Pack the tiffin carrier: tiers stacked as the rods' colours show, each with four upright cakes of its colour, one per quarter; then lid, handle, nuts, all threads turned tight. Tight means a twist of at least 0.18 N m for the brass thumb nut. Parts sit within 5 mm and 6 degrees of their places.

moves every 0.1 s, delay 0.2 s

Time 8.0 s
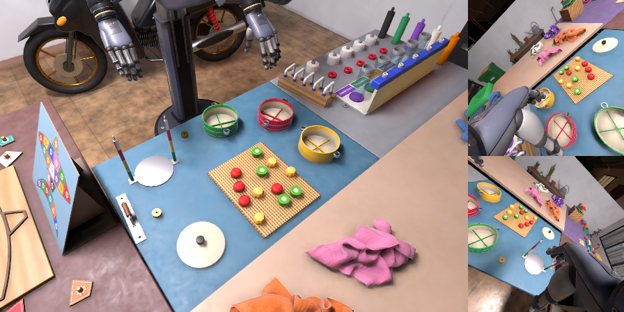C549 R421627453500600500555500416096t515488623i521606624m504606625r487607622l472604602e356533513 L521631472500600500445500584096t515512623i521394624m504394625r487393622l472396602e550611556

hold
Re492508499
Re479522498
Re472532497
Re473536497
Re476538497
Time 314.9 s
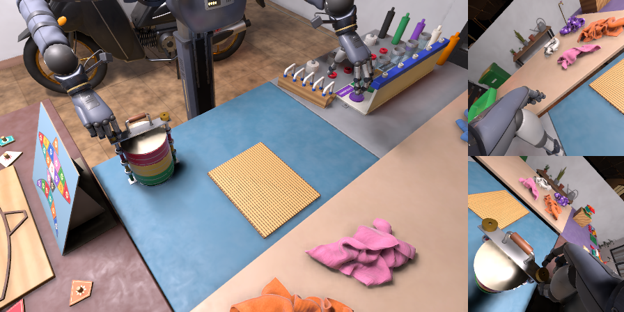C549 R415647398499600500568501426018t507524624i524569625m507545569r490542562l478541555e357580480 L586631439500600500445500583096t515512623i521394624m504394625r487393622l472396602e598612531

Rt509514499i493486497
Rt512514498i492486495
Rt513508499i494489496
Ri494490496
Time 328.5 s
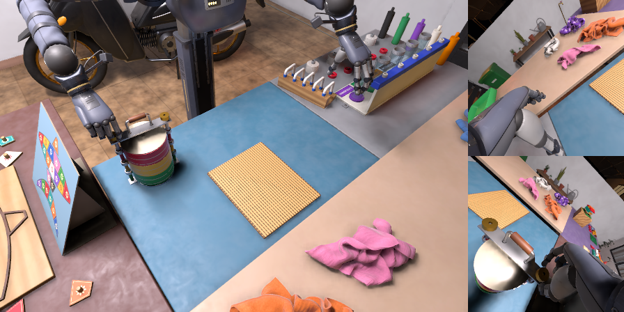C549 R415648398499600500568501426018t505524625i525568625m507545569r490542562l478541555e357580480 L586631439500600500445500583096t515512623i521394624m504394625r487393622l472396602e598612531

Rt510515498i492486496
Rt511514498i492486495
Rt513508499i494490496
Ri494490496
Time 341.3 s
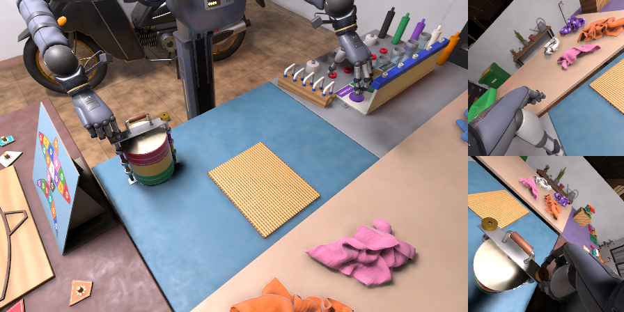C549 R415648397499600500568501426012t510527625i519564625m507545569r490542562l478541555e357580479 L586631439500600500445500583096t515512623i521394624m504394625r487393622l472396602e598612531

Rt501496499i499505500
Rt500496500i500505500
Rt495498500i504503500
Rt489501500i511499500
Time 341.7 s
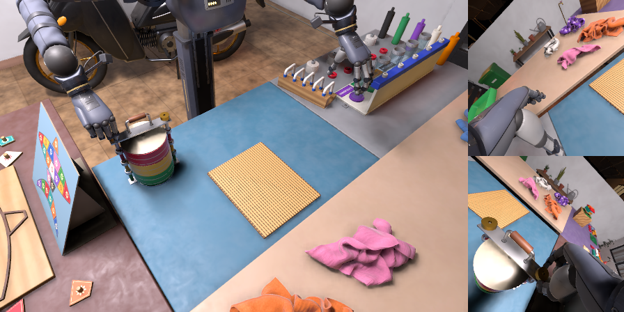C549 R415648398499600500568501426016t515525624i516567625m507545569r490542562l478541555e357580480 L586631439500600500445500583096t515512623i521394624m504394625r487393622l472396602e598612531

Rt485506500i515494500
Rt487508500i513492500
Rt495509500i505491499
Rt504512500i496489498
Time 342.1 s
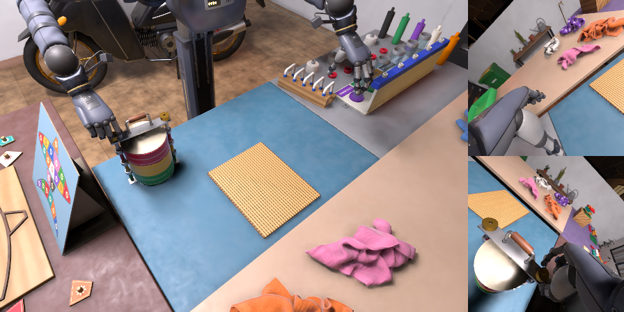C549 R415648398499600500568501426017t504524624i527568625m507545569r490542562l478541555e357580479 L586631439500600500445500583096t515512623i521394624m504394625r487393622l472396602e598612531

R500500500t511515499i492486496
Rt513509499i493489496
hold
Rt513509498i493490496
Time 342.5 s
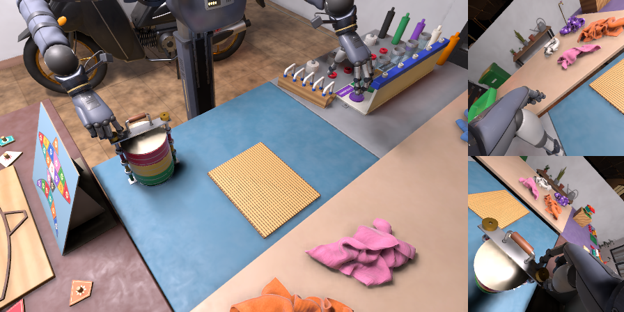C549 R415648398499600500568501426003t500534625i530558624m507545569r490542562l478541555e357580479 L586631439500600500445500583096t515512623i521394624m504394625r487393622l472396602e598612531

Ri493490496
Rt513511497i492490495
Rt513512496i493489495
Rt513514495i493488495
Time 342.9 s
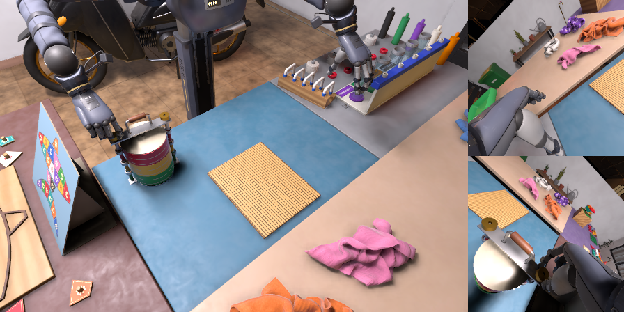C549 R415648398499600500568501426007t504531625i527560625m507545569r490542562l478541555e357580479 L586631439500600500445500583096t515512623i521394624m504394625r487393622l472396602e598612531

Rt512515495
Ri497487495
Rt503500500i497502500
Rt501498499i499504500
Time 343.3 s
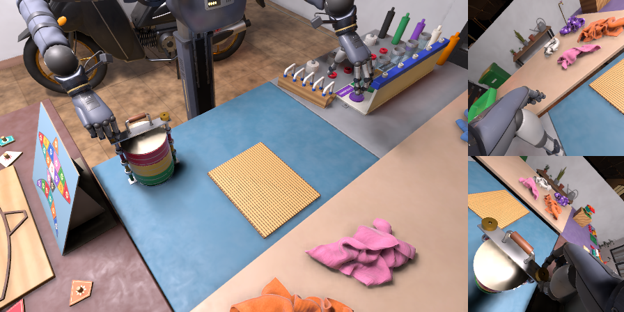C549 R415648397499600500568501426013t512527625i518564625m507545569r490542562l478541555e357580479 L586631439500600500445500583096t515512623i521394624m504394625r487393622l472396602e598612531

Rt500496499i500505500
Rt498497500i503504500
Rt492500500i509501500
Rt486504500i514496500
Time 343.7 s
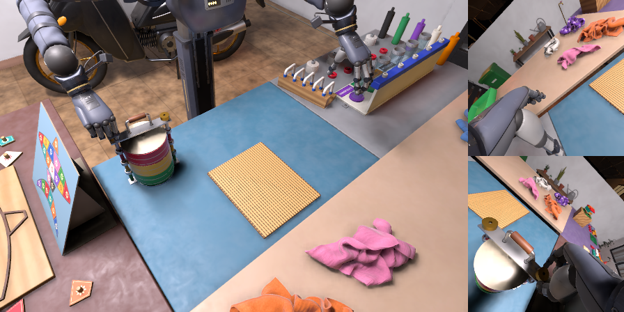C549 R415648398499600500568501426017t515524624i515568625m507545569r490542562l478541555e357580479 L586631439500600500445500583096t515512623i521394624m504394625r487393622l472396602e598612531

Rt485508500i514492500
Rt491509500i508492500
Rt501511500i499490499
Rt509514499i493487497
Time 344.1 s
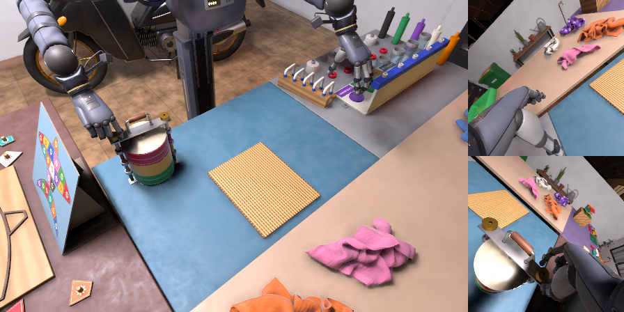C549 R415648398499600500568501426014t501526624i530566625m507545569r490542562l478541555e357580479 L586631439500600500445500583096t515512623i521394624m504394625r487393622l472396602e598612531

Rt512514498i492486495
Rt513509499i494490496
Rt513508499i494490496
Rt513509498i493490495
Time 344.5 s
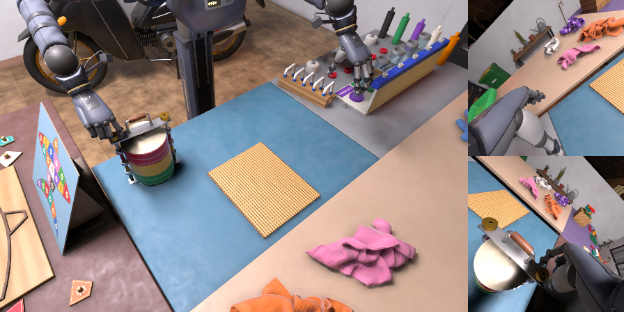C549 R415648398499600500568501426002t500534624i530559625m507545569r490542562l478541555e357580479 L586631439500600500445500583096t515512623i521394624m504394625r487393622l472396602e598612531

Rt513510497i492489495
Rt513511496i492489495
Rt513513496i493488495
Rt512515495
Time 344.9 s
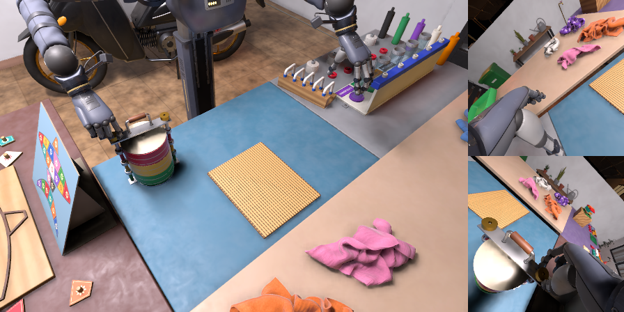C549 R415648398499600500568501426008t504530625i526561625m507545569r490542562l478541555e357580479 L586631439500600500445500583096t515512623i521394624m504394625r487393622l472396602e598612531

Rt511516495i497487495
hold
Rt503499500i498503500
Rt501496500i499506500
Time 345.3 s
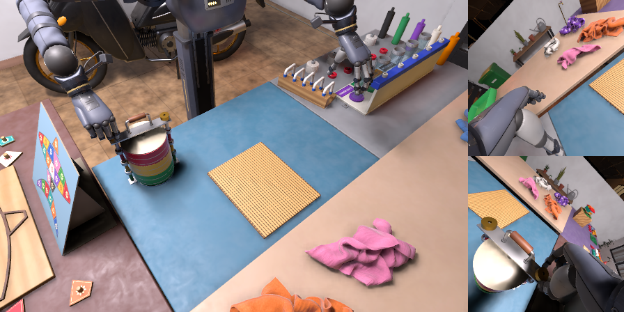C549 R415648397499600500568501426012t513527624i518564625m507545569r490542562l478541555e357580479 L586631439500600500445500583096t515512623i521394624m504394625r487393622l472396602e598612531

Rt499496500i500505500
Rt494498500i505502500
Rt488502500i512498500
Rt485506500i515494500
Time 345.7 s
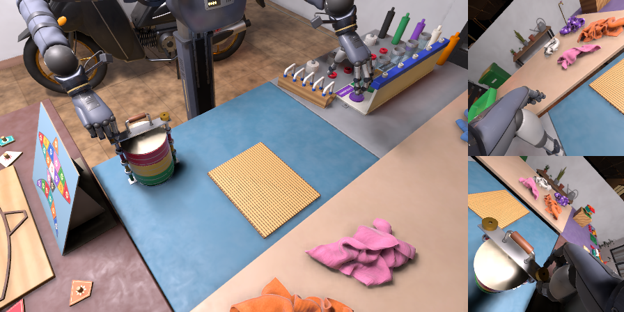C549 R415648398499600500568501426018t515524625i515569625m507545569r490542562l478541555e357580479 L586631439500600500445500583096t515512623i521394624m504394625r487393622l472396602e598612531

Rt488509500i511492500
Rt497510499i503491499
Rt507513499i496488498
Rt512515498i492486496
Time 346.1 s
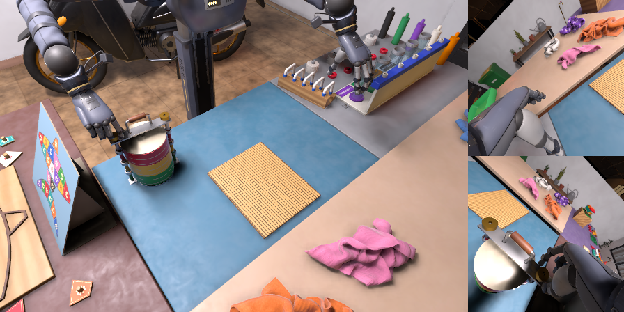C549 R415648398499600500568501426012t499528625i531564625m507545569r490542562l478541555e357580479 L586631439500600500445500583096t515512623i521394624m504394625r487393622l472396602e598612531

Rt513509499i493489496
hold
Rt513509498i494490495
Rt512510497i493489495
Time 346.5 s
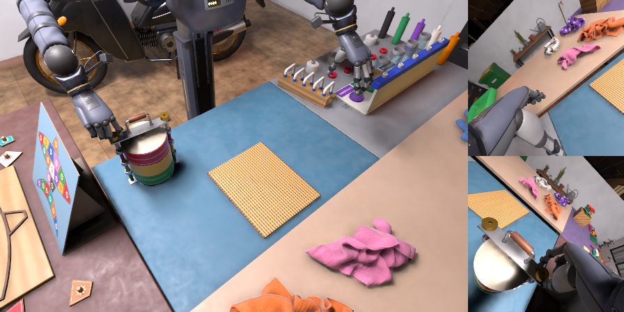C549 R415648398499600500568501426003t501534624i529559625m507545569r490542562l478541555e357580479 L586631439500600500445500583096t515512623i521394624m504394625r487393622l472396602e598612531

Rt513511497i493489495
Rt513512496i493489495
Rt513514496i494488495
Rt512515495i495487495
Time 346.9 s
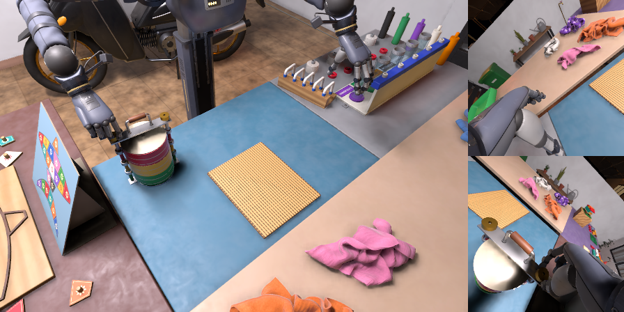C549 R415648398499600500568501426009t505529625i524562625m507545569r490542562l478541555e357580479 L586631439500600500445500583096t515512623i521394624m504394625r487393622l472396602e598612531

hold
Rt503500499i498502500
Rt501497499i499505500
Rt501496499i500506500
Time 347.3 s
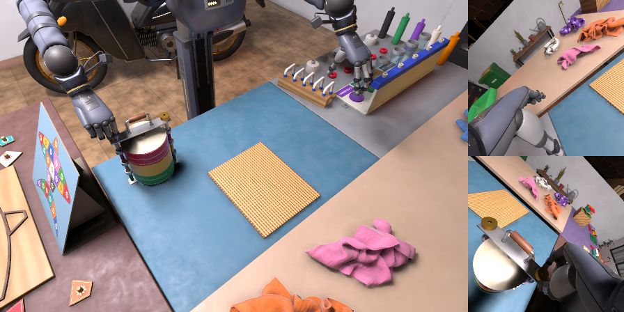C549 R415648397499600500568501426013t514527625i516564624m507545569r490542562l478541555e357580479 L586631439500600500445500583096t515512623i521394624m504394625r487393622l472396602e598612531

Rt497498500i504503500
R500500500t490501500i510500500
Rt485505500i514495500
Rt485508500i513492500
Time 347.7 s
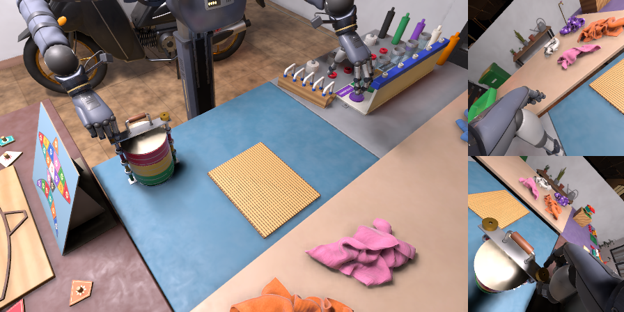C549 R415648398499600500568501426019t514523624i516570624m507545569r490542562l478541555e357580479 L586631439500600500445500583096t515512623i521394624m504394625r487393622l472396602e598612531

Rt493509500i506492500
Rt503511500i498489498
Rt511514499i493486496
Rt512514498i493486495
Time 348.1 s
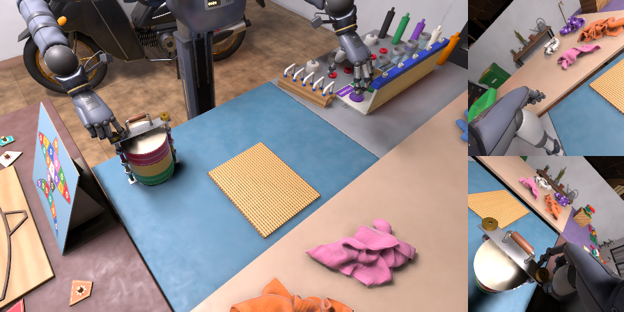C549 R415648398499600500568501426009t497530624i532562625m507545569r490542562l478541555e357580479 L586631439500600500445500583096t515512623i521394624m504394625r487393622l472396602e598612531

Rt513508499i494490496
Rt513508499i493490496
Rt513508498i492490496
Rt513510497i492490495
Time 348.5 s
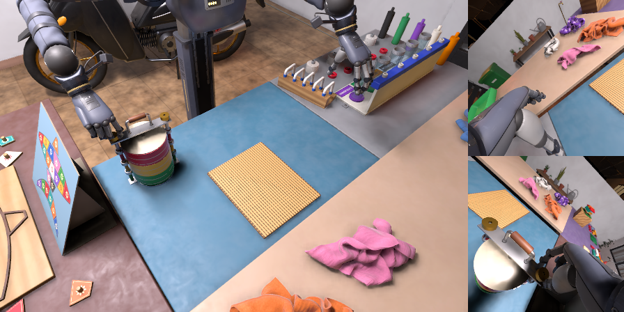C549 R415648398499600500567501426002t501534624i530558624m507545569r490542562l478541555e357580479 L586631439500600500445500583096t515512623i521394624m504394625r487393622l472396602e598612531

Rt514512496i493489495
Rt514513496i494489495
Rt513514496i495488496
Rt512515495
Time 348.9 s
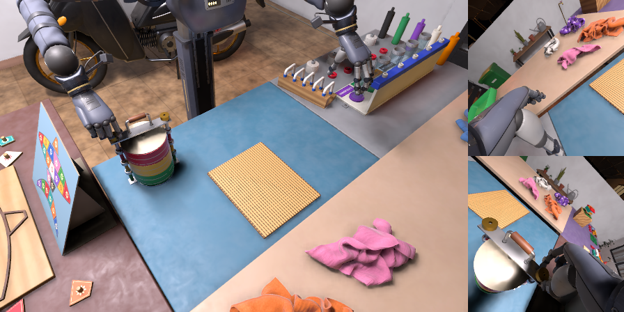C549 R415648398499600501568501426009t505529624i523562625m507545569r490542562l478541555e357580479 L586631439500600500445500583096t515512623i521394624m504394625r487393622l472396602e598612531

Rt511516495
Rt506511497i499491497
Rt505501499i498501499
Rt505495500i498506500
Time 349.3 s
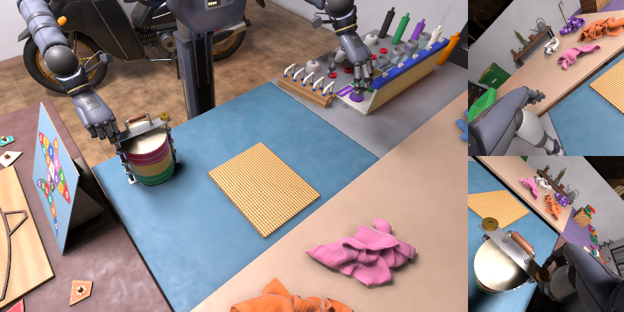C549 R415648398499600500568501426012t510527624i518564625m507545569r490542562l478541555e357580479 L586631439500600500445500583096t515512623i521394624m504394625r487393622l472396602e598612531

hold
R500500500500501500500
R500500500
hold
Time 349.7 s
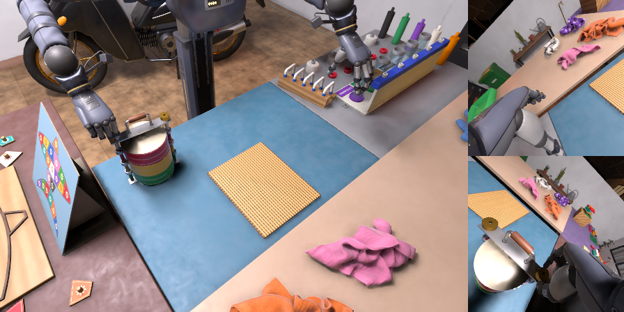C549 R415648398499600500568501426018t515523624i515569625m507545569r490542562l478541555e357580479 L586631439500600500445500583096t515512623i521394624m504394625r487393622l472396602e598612531

hold
Rm500499503r500499501l500499501
Rt500500501i500501501m499499505r500498504l501498503
hold
Rt500501500l501499503 Lm500501500
Rm500500501 Li498500500m500515500r500508501l500501501
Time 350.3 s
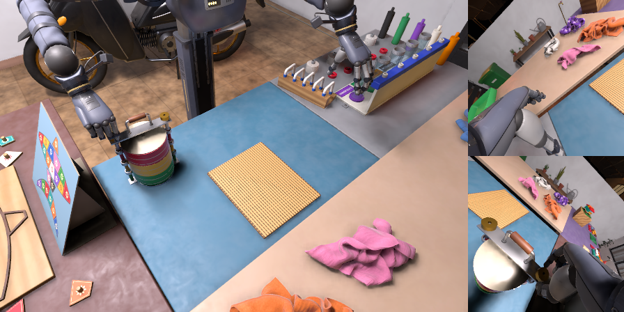C549 R415648398499600500567501426020t515522624i515571625m507544572r490541563l478540557e357580479 L586631439500600500445500583096t515512623i521394624m504394625r487393622l472396602e598612531

Rl500500501 Li496500500m500547485r500538496l502520507
Li495500500m501555465r502563471l505552498
Lm502540454r502552450l507562471
Li498500500m502517465r502525452l505540452
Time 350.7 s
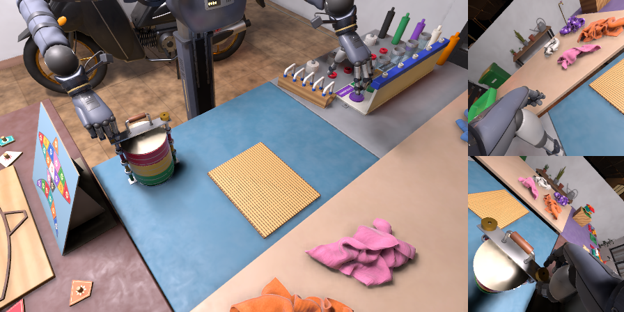C549 R415648398499600500567501426019t515523624i515571626m506543574r490540566l479539560e357580479 L586631439500600500445500583092t515512623i519394624m504416623r487408623l472401605e598612531

Lr501504474l502512464
Ll500499483
hold
R500500500500501500500t500497500i500502499 L495499500499500501500t500492501i500508501r500500499l500500497
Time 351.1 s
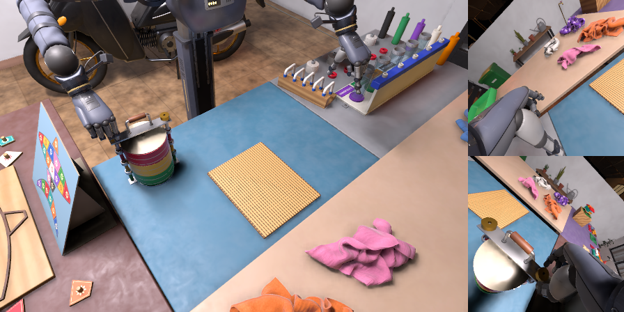C549 R415648398499600500567501426019t515523624i515571626m506543574r490540566l479539560e357580479 L586631439500600500445500583072t515512623i515395624m506456576r490460569l479462565e598612531

R500500500501504498500 L486498499498500503500t500488501i500511501
R499499500501508496500t500498500i500502500 L474498497497500505500t500486501i500512501
R498499500502512495500 L464497496496500506500t500487500i500513500
R498499500503514494500e498500506 L456496495495500508500t500487500i500514500
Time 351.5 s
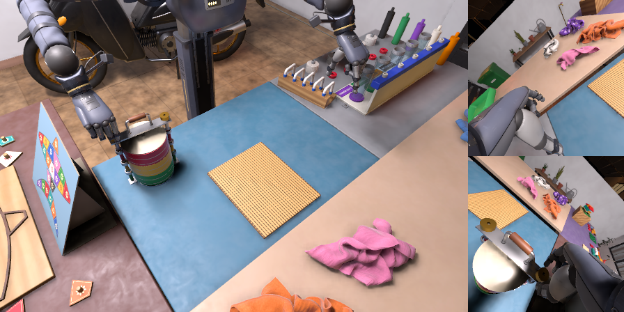C549 R415648398500600501565500424022t515521624i515573625m506543574r490540566l479539560e357580480 L583631439498600499444500583060t515505624i515403625m506457575r490460567l478461560e597613530

R498499500504515493500 L451496494494501509500t500497500i500501500
R498499501504516493500 L448496494494501510500t500487500i500511500m500500498r500500498l501500499e486509486
R499499501503516493500 L447496494494500510500t500497500i500504500m500499500r500500499l501500500e484508485
R498499500503516492500 L447498495494500510500t500497500i500505500
